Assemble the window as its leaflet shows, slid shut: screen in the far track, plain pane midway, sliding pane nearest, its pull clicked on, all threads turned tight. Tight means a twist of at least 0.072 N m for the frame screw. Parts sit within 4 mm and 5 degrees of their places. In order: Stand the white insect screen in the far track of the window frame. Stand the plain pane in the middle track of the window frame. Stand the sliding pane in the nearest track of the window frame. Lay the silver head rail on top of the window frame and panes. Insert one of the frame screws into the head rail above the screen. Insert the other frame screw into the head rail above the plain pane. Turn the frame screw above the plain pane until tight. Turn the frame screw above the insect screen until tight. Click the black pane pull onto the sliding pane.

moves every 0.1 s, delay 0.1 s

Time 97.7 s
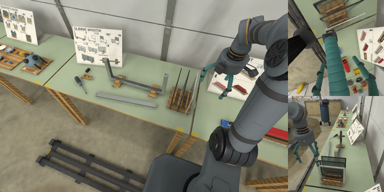C555 R590637359505600505497495600128e575543301

hold
B500503500
B500510500
B500521500
B500531500
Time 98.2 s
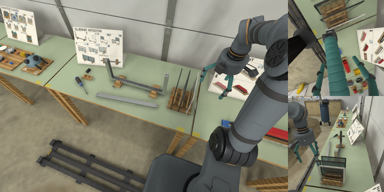C555 R590637359504600505498495600128e575543301

B500541500
B500548500
B500555499
B500560499
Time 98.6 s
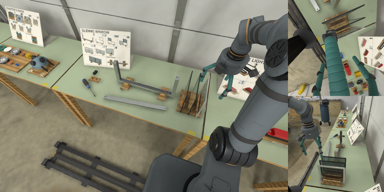C555 R590637359504600505497495600128e578543300

B500564499
B500566500
B500566500
B500565500
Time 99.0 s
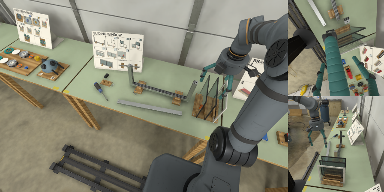C555 R590637359505600505497495600128e579543299

B500562499
B499558499
B499552500
B500545500
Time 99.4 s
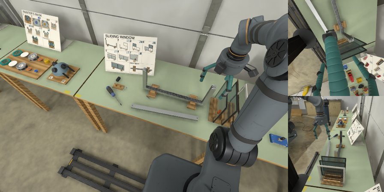C555 R590637359505600505497496600128e578543300

B500536500
B500527500
B500517500
B500507500
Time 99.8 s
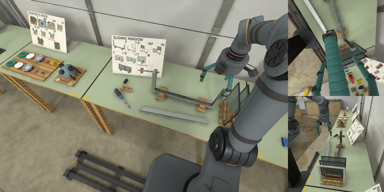C555 R591637359505600505497496600128e576543300

hold
hold
R509501499499510501460 B500501500
R517503498497520502460
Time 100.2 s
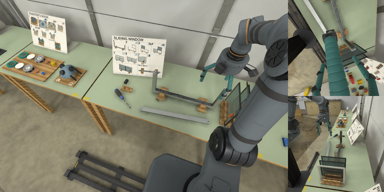C555 R591637359505600504499496600128e574543301

R525505497496528504460
R533505496497535505460
R536505495497537505460
R534505495498537506460
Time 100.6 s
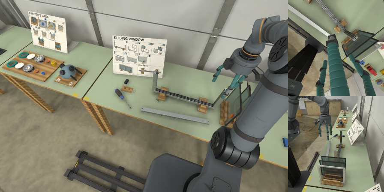C555 R603639357499600498545502589099e581546306

R532505497499537506460
R532505497499537506460
R533505497500537506460
R534505497502537505468
